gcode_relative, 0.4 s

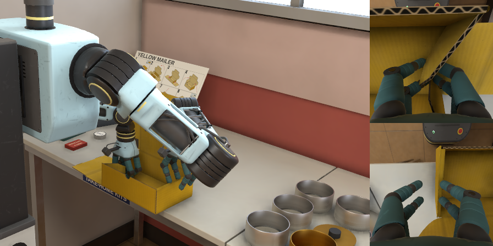R 389 -157 870, 1 1 -100, 1 100 1, 31, tips 19 -24 131, 19 23 130, -19 23 130, -19 -24 131. L 391 76 794, 0 -2 -100, 4 100 -2, 0, tips 19 -2 127, 19 -17 127, -19 -6 126, -19 9 127. Base. Camera -592 -978 1520, 72 60 -35, 65 -76 6

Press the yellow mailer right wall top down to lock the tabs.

T1 G91 G1 X-0.3 Y0.2 Z9.3 A0.0 B0.0 C0.0 S55.8
T1 M100 (thumb) 0.0 -13.1 -1.0
T1 M100 (index) 0.0 17.3 0.6
T1 M100 (middle) 0.0 17.7 0.2
T1 M100 (ring) 0.0 -12.9 0.1
